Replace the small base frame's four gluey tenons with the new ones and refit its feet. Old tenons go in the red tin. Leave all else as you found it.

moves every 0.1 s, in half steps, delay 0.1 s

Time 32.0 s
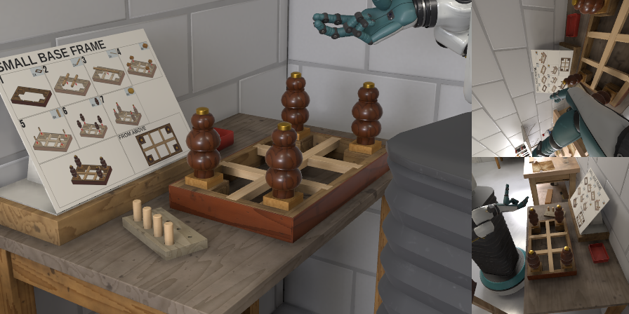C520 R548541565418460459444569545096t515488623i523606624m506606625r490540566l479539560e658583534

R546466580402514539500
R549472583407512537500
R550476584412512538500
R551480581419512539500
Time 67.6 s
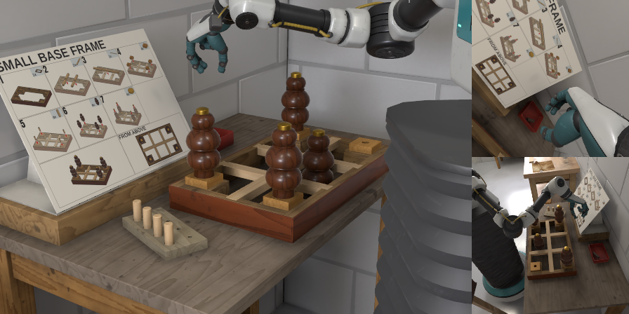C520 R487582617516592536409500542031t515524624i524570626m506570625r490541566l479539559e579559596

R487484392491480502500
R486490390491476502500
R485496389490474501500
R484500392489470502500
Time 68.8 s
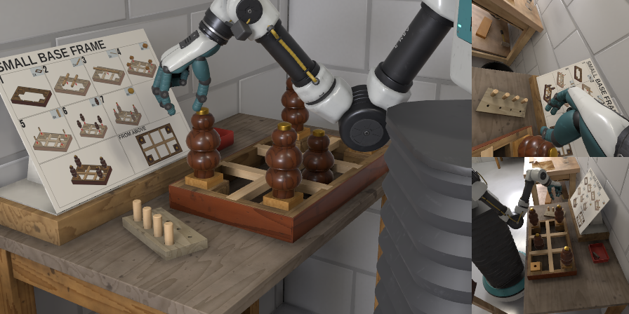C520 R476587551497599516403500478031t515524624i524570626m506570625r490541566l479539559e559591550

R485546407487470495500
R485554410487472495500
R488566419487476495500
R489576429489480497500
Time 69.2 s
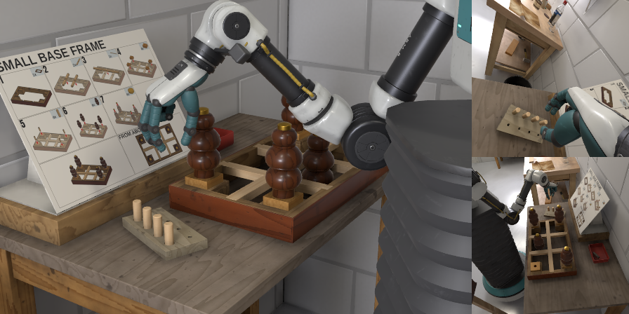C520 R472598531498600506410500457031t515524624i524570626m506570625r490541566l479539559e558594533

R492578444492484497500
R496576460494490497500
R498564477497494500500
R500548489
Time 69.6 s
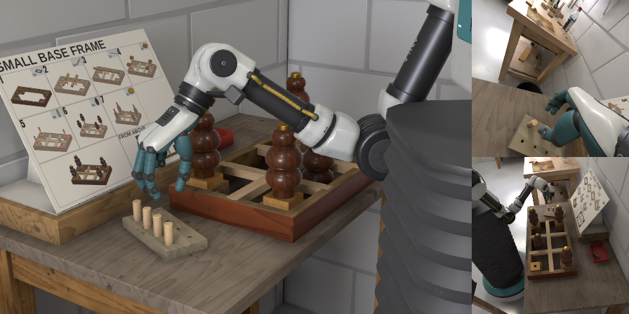C520 R471613521500600501414500448031t515524624i524570626m506570625r490541566l479539559e561596524

R503530494500500500500
hold
hold
R501496499
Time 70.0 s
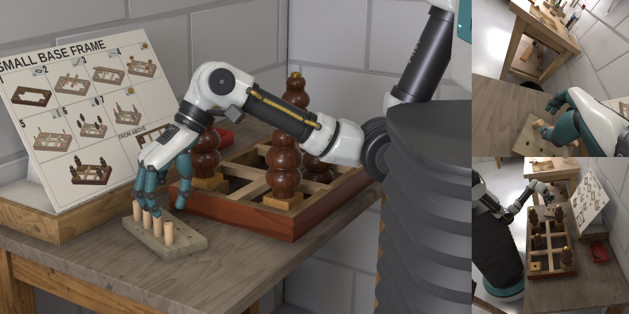C520 R471620519500600500415500447031t515524624i524570626m506570625r490541566l479539559e564597523

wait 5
R500498500
hold
R500498500
hold
hold
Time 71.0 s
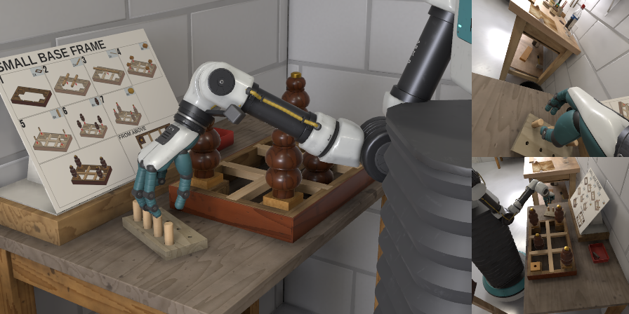C520 R471620520500600500415500447031t515524624i524570626m506570625r490541566l479539559e564597523

hold
R503514500
R504528502
R504536502
R501534499
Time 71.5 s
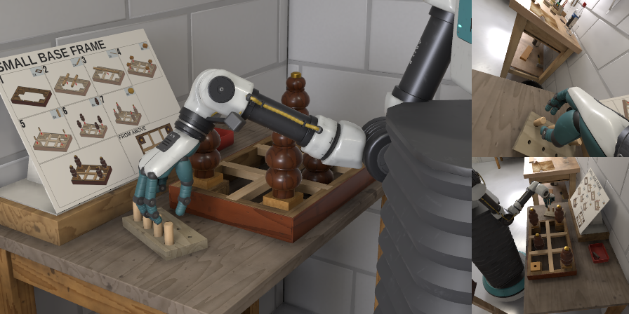C520 R471625520500600500415500447031t515524624i524570626m506570625r490541566l479539559e565597524

R502528496
R502518496
hold
R501500499
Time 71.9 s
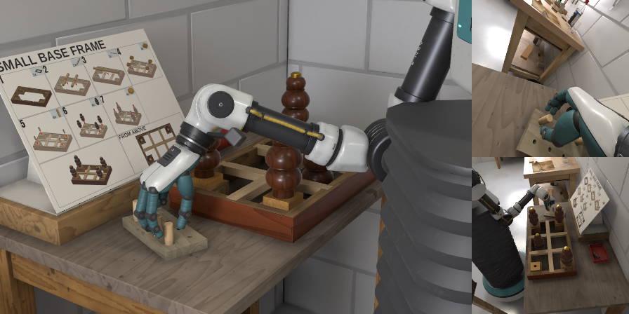C520 R471630520500600500415500447031t515524624i524570626m506570625r490541566l479539559e566598524

hold
Rt500505500i500494500m500495500
hold
Rt500505500i500493500m500495500
Rt500504500i500493500m500495500
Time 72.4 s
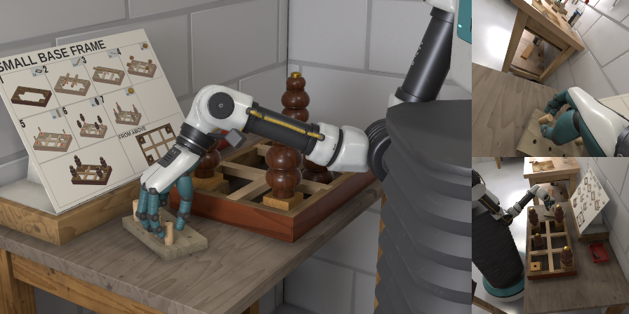C520 R471631520500600500415500447022t515528624i524565626m506566625r490541566l479539559e567598524

Rt500504500i500493500m500495500
Rt500504500i500493499m500495500
Rt500504500i500493499m500494500
Rt500504500i500494500m500494500
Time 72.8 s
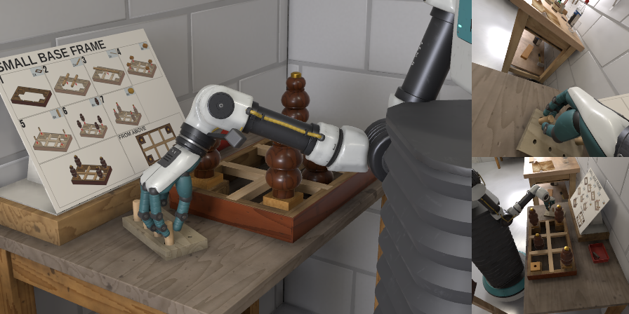C520 R471631520500600500415500447011t515532624i524557626m506560626r490541566l479539559e567598524

Rt500501500i500499500m500499500
Rt501508497i499498498m500498498r500500499l500500499
Rt501515495i498495497m500495496r500500497l500500498
Rt502518494i498493497m500492496l501500497
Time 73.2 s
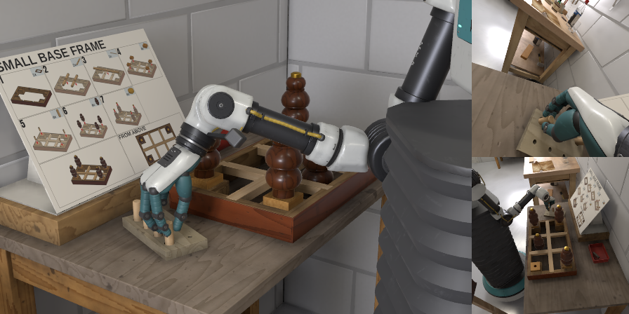C520 R471631520500600500415500447008t515534624i524555625m506559626r490541565l479539559e567598524

R501492499t501516495i498492497r500500497
R501486499m499491496r500500497l501501497
R501478499
R501470499r500500497l500500498
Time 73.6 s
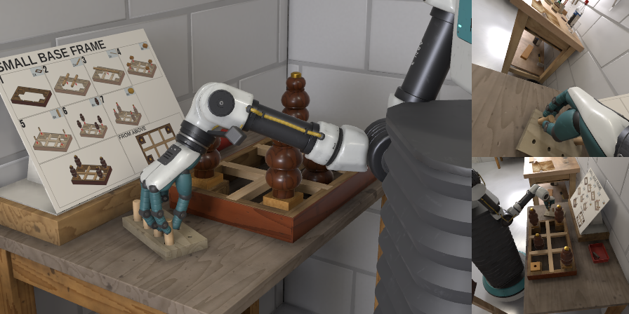C520 R471629520500600500415500447007t515535624i523555625m506559625r490540561l479540555e567598524

R500464497l500500498
R500462497r500501497l500500498
R501470499
R501484499r500501498l500501498
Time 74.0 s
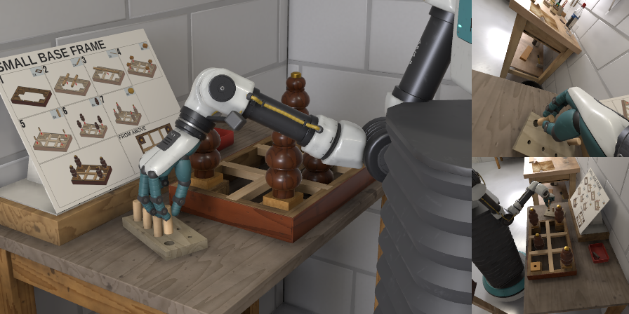C520 R471622520500600500415500447006t515535624i523555625m506559625r490541558l479540553e565598524

hold
hold
R503476500r499501499l500501499
R503452503
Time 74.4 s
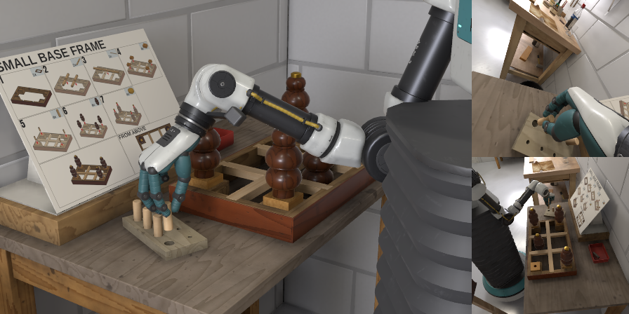C520 R471621520500600500415500447006t515535624i523555625m506559625r490541557l478541551e564597524

R504430513500498500500
R505416523500496500500
R507406531500494500500
R507400534
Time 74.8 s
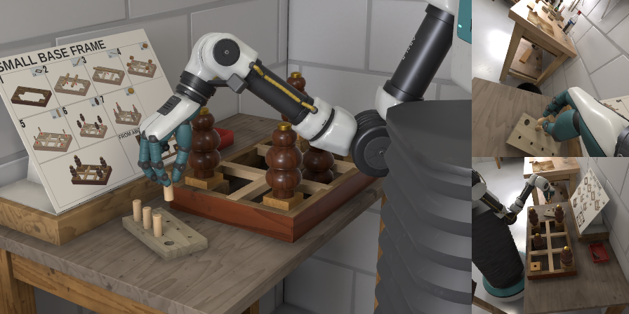C520 R472606524500600500416500446006t515535624i523555625m506559625r490542556l478541551e560596528

R508402536499496499500
R510404534500494500500
R509420530
R506438521500496500500
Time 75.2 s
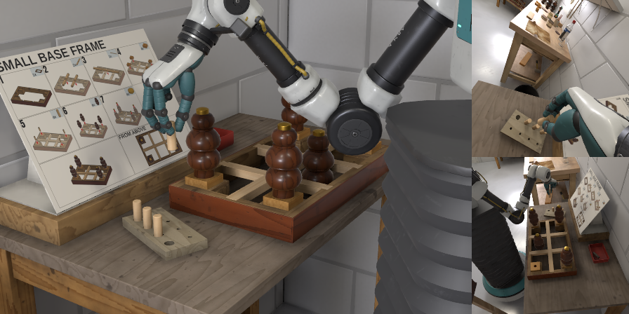C520 R473586532499600500418500443006t515535624i523555625m506559625r490542556l478541551e552590542

R504462510
hold
R501496499
Rt500515495r500501500
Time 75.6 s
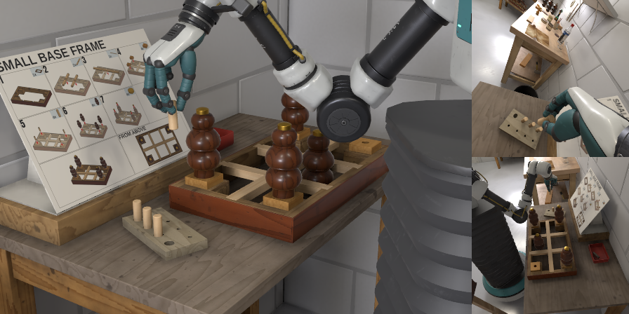C520 R474580534500600500419500442006t515535624i523555625m506559625r490542556l478541551e549586548

hold
B500500494
B499501483
B499502470
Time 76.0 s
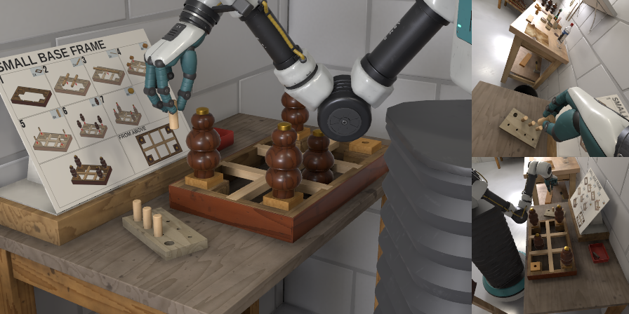C520 R474580536500600500418500443006t515535624i523554625m506559625r490543556l478541551e550586549

B498503459
B498503449
B498504440
B498505433
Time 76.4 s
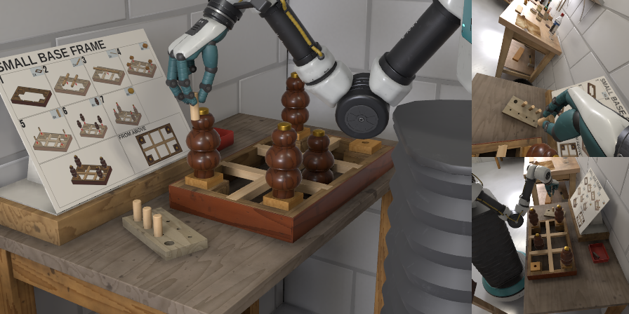C520 R484580551500600500411500454006t515535624i523554625m506559625r490543556l478541551e559586553

B497505429
B497504426
B497505424
B497505425
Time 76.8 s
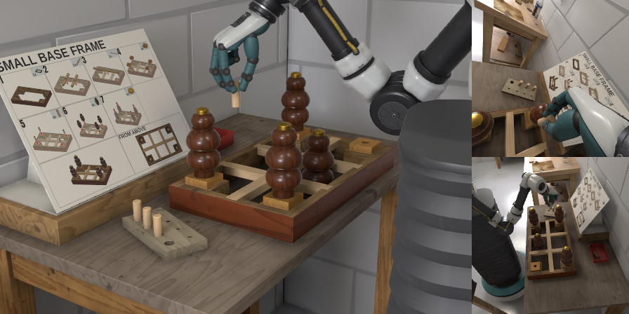C520 R504580572500600500403500475006t515535624i523554625m506559625r490543556l478541551e577586557

B498505429
B498504435
B498504442
B498503450
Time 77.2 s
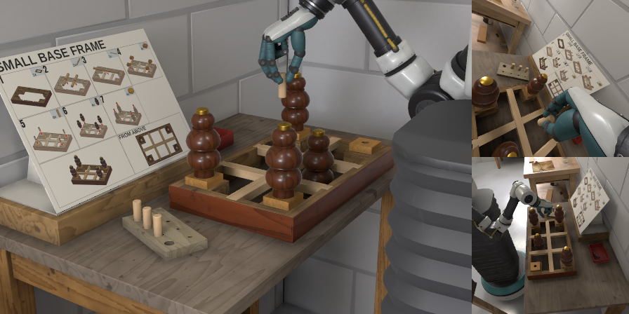C520 R526580587500600500400500496006t515535624i523554625m506559625r490543556l478541551e595586558

B498502460
R500498497 B499502472
B500501484
hold
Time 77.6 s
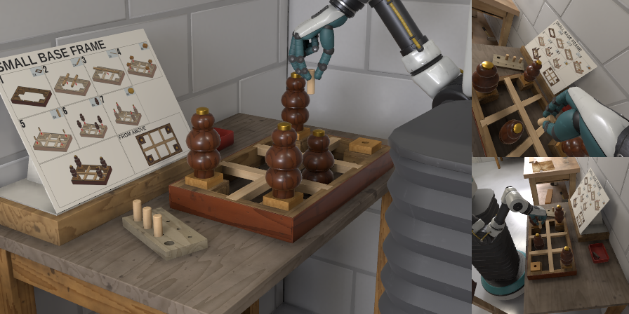C520 R540580593500600500400500507006t515535624i523554625m506559625r490543556l478541551e606586556

hold
hold
hold
hold
R515510508500498500500
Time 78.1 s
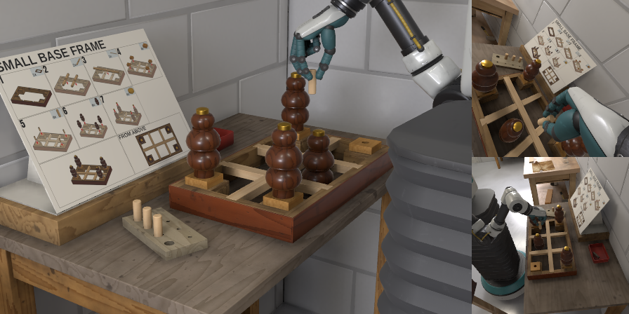C520 R540580594500600500400500508006t515535624i523554625m506559625r490543556l478541551e607586556

R530524521500494500500
R547538536500492500500
R559550543500490500500
R566558548500490500500
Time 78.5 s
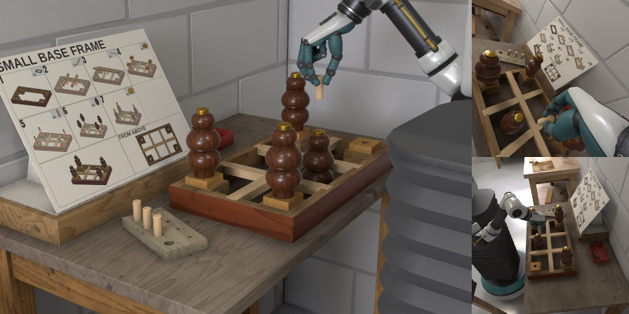C520 R545585598500600500400500504006t515535624i523554625m506559625r490543556l478541551e619585561

R569560551500488500500
R569560551500488500500
R567558552501490501500
R560552548501490501500
